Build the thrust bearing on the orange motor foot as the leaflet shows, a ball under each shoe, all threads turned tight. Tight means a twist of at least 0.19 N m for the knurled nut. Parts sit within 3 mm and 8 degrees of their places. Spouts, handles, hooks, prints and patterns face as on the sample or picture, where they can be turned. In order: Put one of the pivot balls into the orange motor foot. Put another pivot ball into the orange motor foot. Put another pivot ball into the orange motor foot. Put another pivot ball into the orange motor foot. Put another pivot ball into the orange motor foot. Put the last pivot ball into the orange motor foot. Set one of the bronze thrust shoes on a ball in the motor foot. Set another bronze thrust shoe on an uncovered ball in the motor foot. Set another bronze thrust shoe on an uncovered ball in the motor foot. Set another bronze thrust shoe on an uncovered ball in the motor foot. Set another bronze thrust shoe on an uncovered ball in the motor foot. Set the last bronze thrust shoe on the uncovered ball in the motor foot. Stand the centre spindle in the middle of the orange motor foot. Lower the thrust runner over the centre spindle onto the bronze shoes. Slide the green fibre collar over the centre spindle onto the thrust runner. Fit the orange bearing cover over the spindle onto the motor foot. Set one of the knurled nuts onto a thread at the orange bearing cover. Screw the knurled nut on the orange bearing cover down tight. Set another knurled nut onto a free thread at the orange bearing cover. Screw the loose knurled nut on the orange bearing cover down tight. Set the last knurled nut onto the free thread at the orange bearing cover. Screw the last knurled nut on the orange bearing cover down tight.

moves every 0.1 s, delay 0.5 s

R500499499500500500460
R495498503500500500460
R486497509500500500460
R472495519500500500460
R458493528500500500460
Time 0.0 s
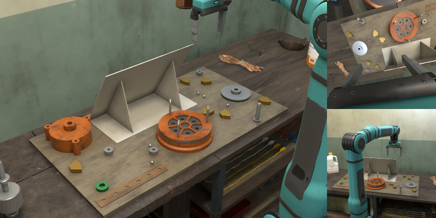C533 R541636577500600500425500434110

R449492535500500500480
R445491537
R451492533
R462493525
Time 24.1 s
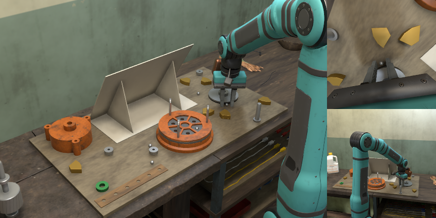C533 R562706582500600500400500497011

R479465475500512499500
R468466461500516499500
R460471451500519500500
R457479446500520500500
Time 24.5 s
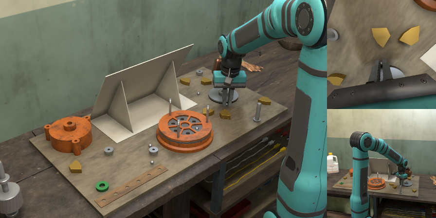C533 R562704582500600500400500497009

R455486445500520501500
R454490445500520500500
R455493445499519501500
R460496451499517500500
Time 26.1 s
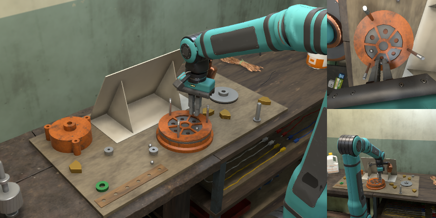C533 R530690543501600500412500548008

R501513499
R500511499
R500507499
R500504499
hold
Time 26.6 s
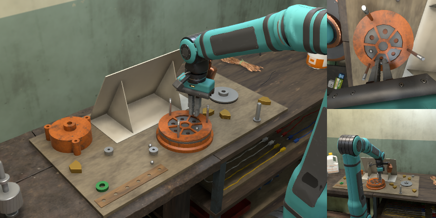C533 R530691543501600500412501548008

hold
hold
R501499500500500500512
hold
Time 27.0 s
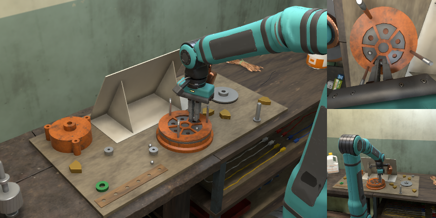C533 R530695543501600500412500548008

hold
hold
R500499499
hold
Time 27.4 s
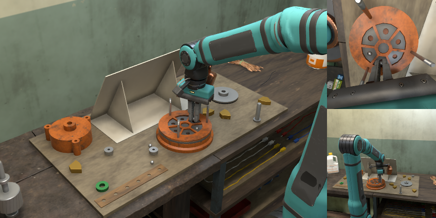C533 R530696543501600500412500548013

hold
R504491505502498500500
R508484513504496499500
R516480530509492499500
R524483545514488498500
R529487558517486498500
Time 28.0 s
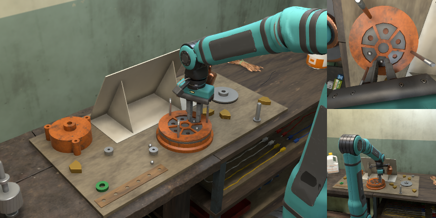C533 R530696543501600500412501548020

R531490563519485498500
R529493565519485497500
R524497566518484497500
R513504566517483497500
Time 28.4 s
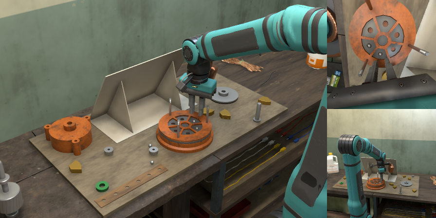C533 R534691551501600508409498541020

R500511566516482498500
R488516564516481500500
R481519560515482502500
R481516549513485503500
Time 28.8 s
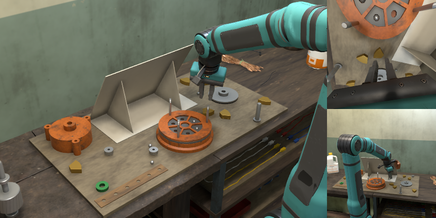C533 R543688572500596528403494523020

R484512536509489503500
R490506520506494502500
hold
hold
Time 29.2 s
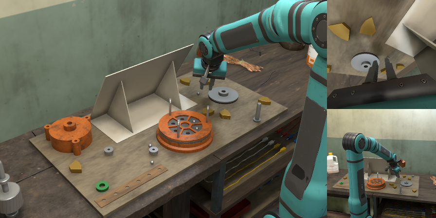C533 R541693593494590543400492502020

hold
R500506500
R501513501
R501519501
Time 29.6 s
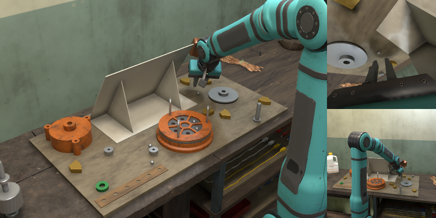C533 R537696603487586549401490491020

R501520500
R501516499
R501512499
R500506499
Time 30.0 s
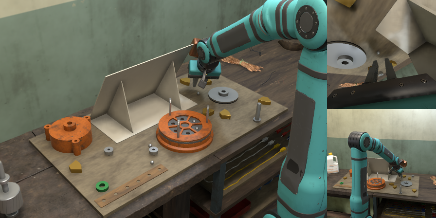C533 R537698603487586550401490491020

hold
hold
hold
R500499499500499501480
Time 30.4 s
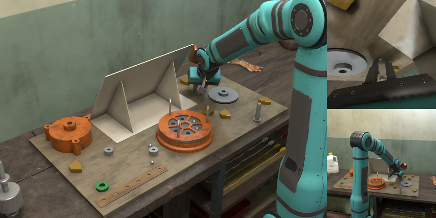C533 R537704603487586550401490491020

hold
hold
hold
R501497499
R501489498499501499500
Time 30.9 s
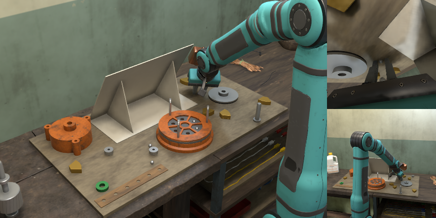C533 R537705603487586550401490491020

R504479494498503499500
R511472480495506499500
R518470463492510499500
R521474448489512498500
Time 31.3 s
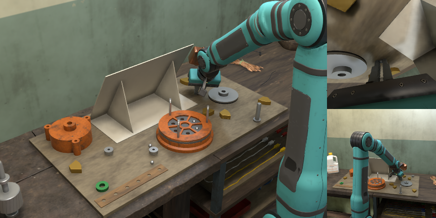C533 R537705603486586549401489490009

R518480439488513498500
R511486435487513498500
R503489433487513499500
R494491433487513499500
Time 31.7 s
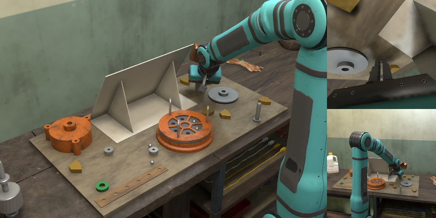C533 R539699600488587547401490495009

R485493434487513500500
R476494437487512500500
R468495441487512501500
R460496447487512501500
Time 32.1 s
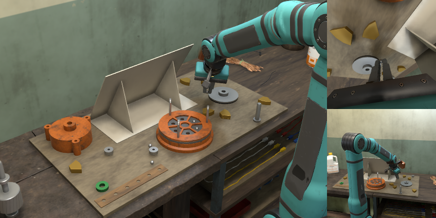C533 R545693581496593537401492511008

R453497452487513502500
R447498459487512503500
R445499467487512503500
R452499477489509503500
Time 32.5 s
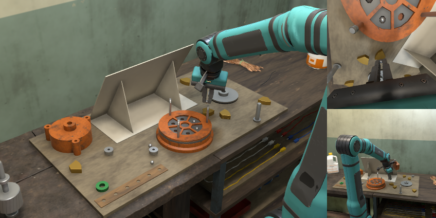C533 R540690560501597524404495526008

R463500486492507502500
R478500493495504502500
hold
hold
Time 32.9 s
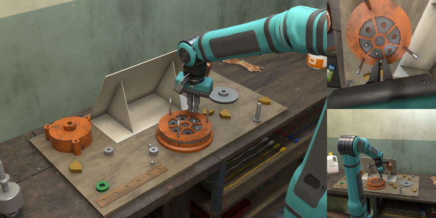C533 R525690544502599510408497540008

hold
hold
hold
hold
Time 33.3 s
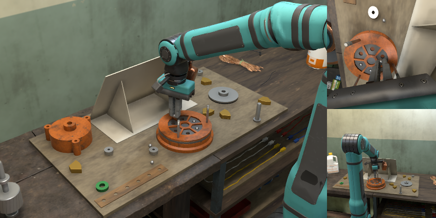C533 R513690539500600501412500547008

hold
R501500500
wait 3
R502503502
R503507504
R503512504
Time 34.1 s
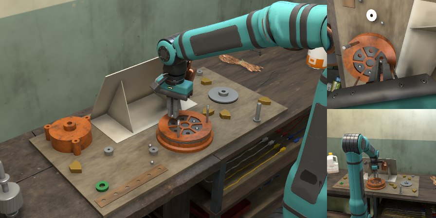C533 R513690539500600500412499547008

R502513502
R501511500
R501507499
hold
hold
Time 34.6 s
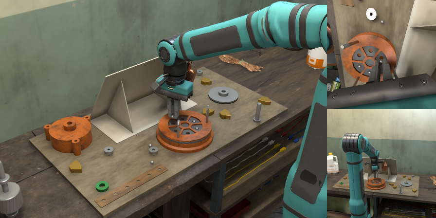C533 R514692540500600500412499547008

hold
R500499499500500500512
hold
hold
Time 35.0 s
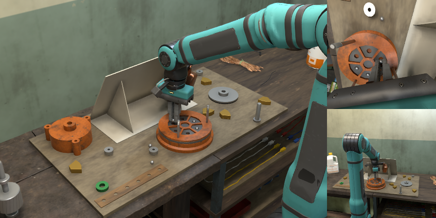C533 R514695541500600500412499547008

hold
hold
hold
R507495495500497500505
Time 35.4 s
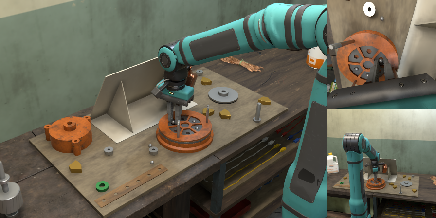C533 R514696541500600500412500547020

R515491489500493500500
R529489478500487500500
R539491468501482500500
R544495458500478500500
R542498452500477500500
R534500447500476500500
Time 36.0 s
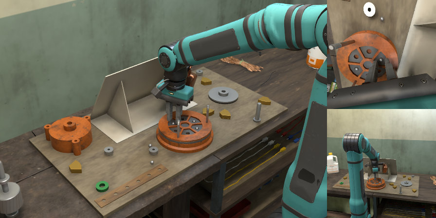C533 R515695540500600500411500546025

R523501443500477500500
R506501441500476499500
R489502443500477499500
R470503451500477499500
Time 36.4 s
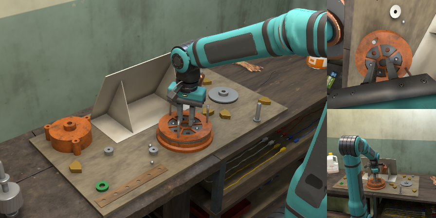C533 R527693530499600501404499527025

R456503461499477500500
R445504474499477500500
R439504484499476501500
R436505494499477501500
